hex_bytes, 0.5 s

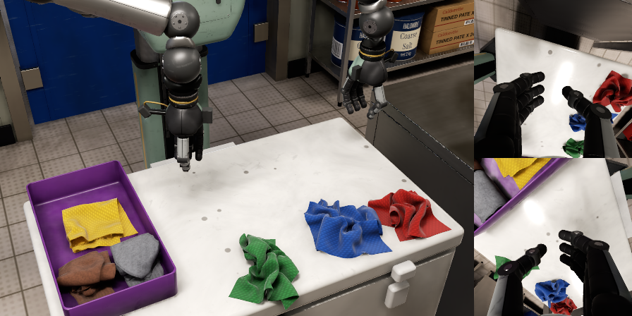R -110 772 1021, -1 100 1, 7 -1 100, 20, tips 0 -19 145, 23 18 147, 0 18 147, -23 18 147. L 314 788 1246, 1 100 1, 58 0 -82, 28, tips 0 24 145, 23 -22 146, 0 -22 146, -23 -22 147. Base. Camera 1780, 0 60 80, 100 0 0

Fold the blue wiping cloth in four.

2FB8FB88480F7F8AA8D71800800800800800800800800800800800800804800801800800800C7C800800800800800800800800800800800800800800800
